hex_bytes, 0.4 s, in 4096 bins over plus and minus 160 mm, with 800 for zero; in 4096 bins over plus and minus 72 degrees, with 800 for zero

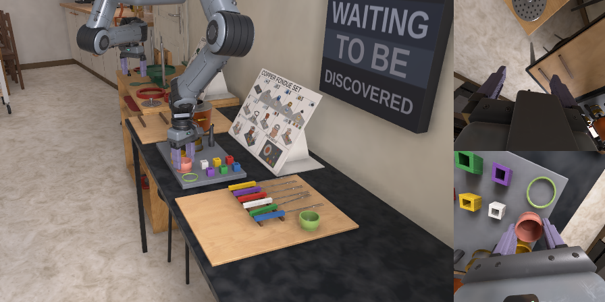R -140 585 1211, 0 100 0, -61 0 -79, 53. L -421 438 1837, 0 100 0, 90 0 -44, 94. Base. Camera 633, 0 41 91, 100 -1 0

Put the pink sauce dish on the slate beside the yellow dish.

7FC8067CD80080080049D800800800800800800000800800800
